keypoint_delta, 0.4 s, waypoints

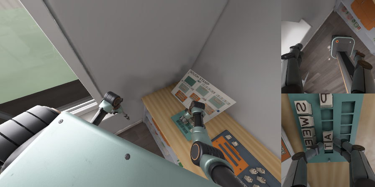R 384 803 293, 0 100 -2, -88 -1 -47, 25, tips 0 -21 145, 12 21 146, -12 22 146. L -162 690 288, 0 100 0, 92 0 -39, 126, tips 0 75 145, 12 -74 147, -12 -74 147. Base. Camera 844, 0 81 58, 100 0 0

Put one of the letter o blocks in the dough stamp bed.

R501489500503499501495499497t500498500i500501500m500501500 L500500500 B500500500
